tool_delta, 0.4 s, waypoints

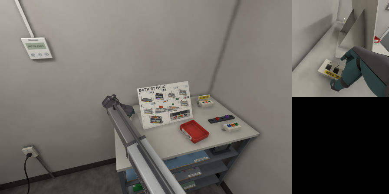R -136 636 762, -2 91 41, 100 0 4, 45, tips 15 4 122, 15 91 122, 6 36 87, -9 31 79, -18 32 70. Base. Camera 678, 0 54 84, 100 0 0

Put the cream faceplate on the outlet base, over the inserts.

R493500525500501499493t500505500i500495501m500500500r500500499l500500500 B500500500
